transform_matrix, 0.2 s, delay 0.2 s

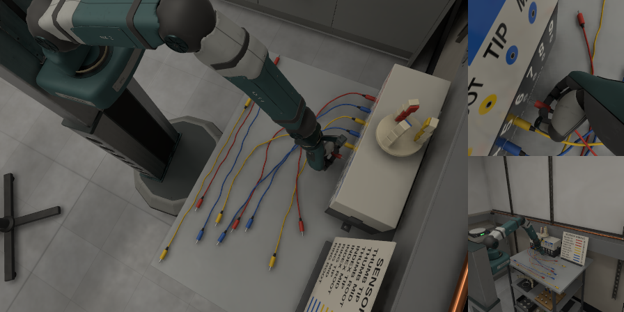R 712 30 34, 54 54 -64, -11 -71 -69, 1, tips 19 35 106, 18 56 108, 7 46 61. Base. Camera 642 -305 945, -22 25 -94, 94 33 -13
matrix: 0.833 -0.110 0.543 0.712 -0.447 -0.712 0.541 0.030 0.327 -0.693 -0.642 0.034; gripper: 0.001; thumb: 0.019 0.035 0.106; index: 0.018 0.056 0.108; middle: 0.007 0.046 0.061
base: 0.000 0.000 0.000

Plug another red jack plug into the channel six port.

matrix: 0.834 -0.098 0.543 0.719 -0.439 -0.715 0.544 0.030 0.335 -0.692 -0.639 0.033; gripper: 0.000; thumb: 0.020 0.044 0.102; index: 0.021 0.047 0.103; middle: 0.007 0.045 0.062
